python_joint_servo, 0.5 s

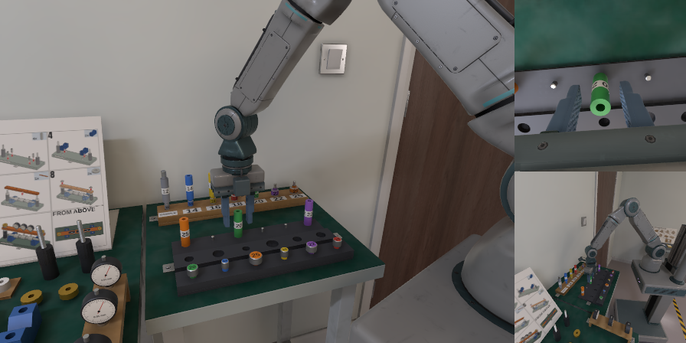R joints -10 39 9 107 -9 35 42, 534 142 44, 0 0 -100, -30 -95 0, 42. Torso joints 517. Base. Camera 12 471 392, 76 -55 -35, -59 -81 1
arm.servo_j([-0.175, 0.680, 0.149, 1.866, -0.160, 0.610, 0.731])
arm.gripper.move(0.042)
torso.move(0.517)
base.move(0.000, 0.000, 0.000)

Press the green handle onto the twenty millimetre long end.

arm.servo_j([-0.171, 0.665, 0.154, 1.865, -0.159, 0.627, 0.722])
arm.gripper.move(0.000)
